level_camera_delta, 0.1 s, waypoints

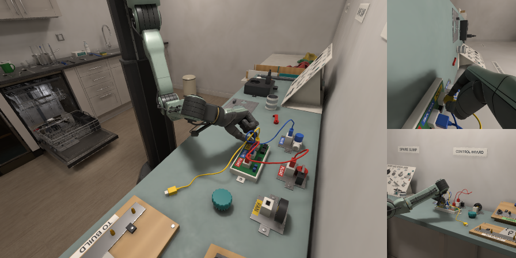R 199 399 506, 69 60 -41, 54 -3 84, 3, tips 17 42 147, 21 74 150, 9 54 75, -13 52 67. Base. Camera 459, -3 56 83, 100 6 0

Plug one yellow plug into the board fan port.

R501515498501500502497t507532486i507464483m500500500r500500500 B501500500
